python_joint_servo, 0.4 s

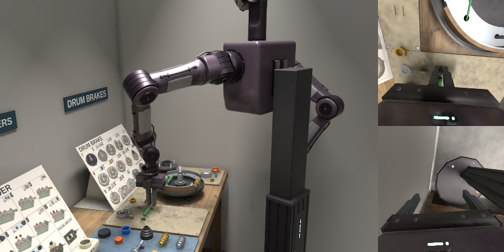R joints -56 1 1 92 0 -36 135, 26 -233 727, 0 -1 -100, -71 71 -1, 110. L joints 63 76 -115 106 -41 -18 51, 292 375 884, 0 0 -100, -88 -48 0, 10. Torso joints 923. Base. Camera -675 1167 1502, 67 -70 -24, -73 -68 -2
right.servo_j([-0.979, 0.011, 0.010, 1.600, -0.007, -0.620, 2.365])
right.gripper.move(0.110)
left.servo_j([1.107, 1.327, -2.012, 1.842, -0.717, -0.318, 0.898])
left.gripper.move(0.010)
torso.move(0.923)
base.move(0.000, 0.000, 0.000)

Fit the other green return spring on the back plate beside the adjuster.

left.servo_j([1.097, 1.315, -2.013, 1.829, -0.705, -0.316, 0.898])
left.gripper.move(0.000)
